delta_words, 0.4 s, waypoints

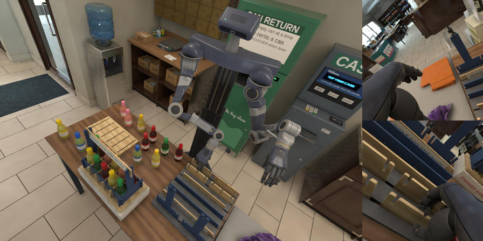R 286 959 625, -1 100 0, -62 0 -78, 23, tips 15 28 124, 24 66 126, 6 66 125, -10 40 66, -21 39 60. L 493 666 427, -11 97 -21, 45 24 86, 96, tips 15 12 123, 21 -106 124, 4 -106 125, -13 -107 122, -28 -104 102. Base. Camera 1013, 11 67 73, 99 -15 0

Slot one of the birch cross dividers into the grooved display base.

R right 0 close 11t500504500i500492500m500493500r500500499l500500500 L right 0 B500500500
